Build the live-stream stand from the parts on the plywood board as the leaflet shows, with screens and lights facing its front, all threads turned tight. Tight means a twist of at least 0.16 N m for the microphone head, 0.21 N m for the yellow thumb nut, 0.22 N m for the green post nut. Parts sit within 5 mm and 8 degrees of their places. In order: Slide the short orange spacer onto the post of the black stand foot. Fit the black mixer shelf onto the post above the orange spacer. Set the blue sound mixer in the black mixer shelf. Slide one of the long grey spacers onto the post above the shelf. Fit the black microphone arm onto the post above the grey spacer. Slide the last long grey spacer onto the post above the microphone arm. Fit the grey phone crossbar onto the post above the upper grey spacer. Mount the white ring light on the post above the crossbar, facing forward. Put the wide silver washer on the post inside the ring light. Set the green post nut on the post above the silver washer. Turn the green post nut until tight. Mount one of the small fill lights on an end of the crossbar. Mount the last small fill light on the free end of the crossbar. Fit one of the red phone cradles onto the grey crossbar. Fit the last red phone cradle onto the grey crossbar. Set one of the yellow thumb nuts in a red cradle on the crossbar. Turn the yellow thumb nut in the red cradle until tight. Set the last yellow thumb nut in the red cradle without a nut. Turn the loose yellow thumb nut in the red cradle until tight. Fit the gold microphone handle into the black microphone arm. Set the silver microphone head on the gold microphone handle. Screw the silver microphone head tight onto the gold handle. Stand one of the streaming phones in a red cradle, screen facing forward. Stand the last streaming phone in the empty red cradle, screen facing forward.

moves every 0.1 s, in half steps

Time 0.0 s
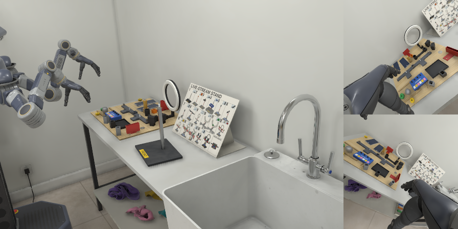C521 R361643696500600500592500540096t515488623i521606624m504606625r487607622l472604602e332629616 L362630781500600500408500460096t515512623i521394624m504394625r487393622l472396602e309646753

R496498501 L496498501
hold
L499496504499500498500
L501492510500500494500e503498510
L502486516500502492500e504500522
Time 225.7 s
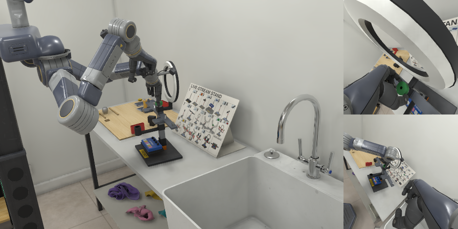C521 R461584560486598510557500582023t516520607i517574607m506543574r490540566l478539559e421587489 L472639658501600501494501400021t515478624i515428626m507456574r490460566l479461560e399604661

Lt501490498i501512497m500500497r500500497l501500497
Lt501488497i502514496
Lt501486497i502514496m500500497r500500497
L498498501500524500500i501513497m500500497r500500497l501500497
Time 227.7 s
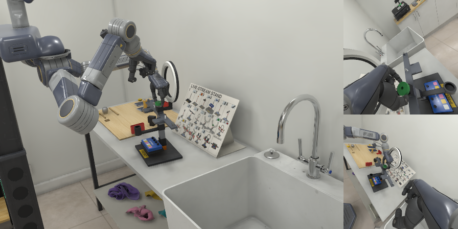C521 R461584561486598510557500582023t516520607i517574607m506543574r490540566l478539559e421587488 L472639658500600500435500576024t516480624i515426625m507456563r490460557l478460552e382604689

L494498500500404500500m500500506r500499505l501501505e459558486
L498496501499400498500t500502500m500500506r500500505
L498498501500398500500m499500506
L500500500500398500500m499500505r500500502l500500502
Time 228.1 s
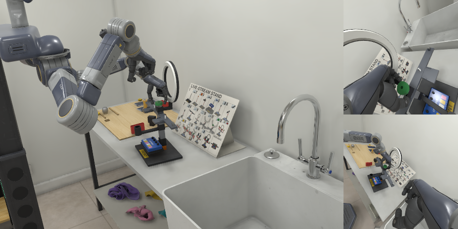C521 R461584561486598510557500582023t516520607i517574607m506543574r490540566l478539559e421587489 L471639658500600499401500512029t515484624i515423625m507456571r490459562l479461557e376614686

L500500500502394499500r500500502l500500502
L498500501502392501500r500500502
L496500499502390501500r500500502
L498498501502390501500r500500502l500500501e568470438
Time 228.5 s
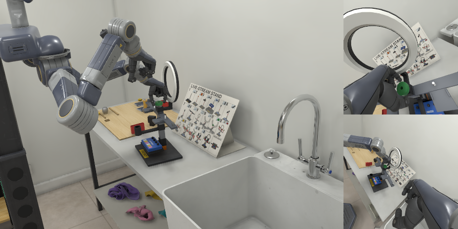C521 R461584561486598510557500582023t516520607i517574607m506543574r490540566l478539559e421587489 L472639658501600499423500436029t515484624i515423625m506456574r490459565l479461559e384614675

L498498501502390501500t500495500i500505500
L496498501502388501500
L495498497501414502500i500505500
L495496497501460502500t500496500i500505500
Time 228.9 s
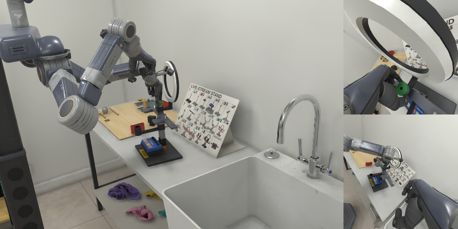C521 R461584560486598510557500582023t516520607i517574607m506543574r490540566l478539559e421587489 L472639658501600500489500401023t515479624i515427625m506456574r490459566l478461560e397606660

L494498502t499500500i500501500
L494498502500502500500t500497500i500505499r500500499
L494498502500528500500t500491499i501510498m500500497r500500497l501499498
L496500501500568500500t501486497i502515496e463528554
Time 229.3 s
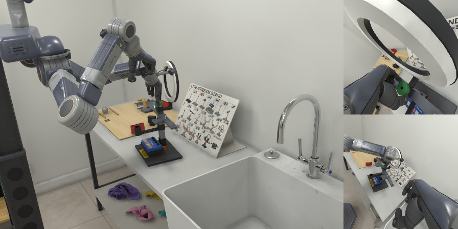C521 R461584561486598510557500582023t516520607i517574607m506543574r490540566l478539559e421587489 L472639658500600500485500401019t515477624i515430625m506456573r490459565l479461559e397607661

L498500501500596500500i502514497m500500497r500500497l501499497
L496500501500608500500t501486497i502514497m500500497r500500497l501500497
L496498501500610500500m500500497
L498498501500610500500m500500497r500500497l500500498e442518562
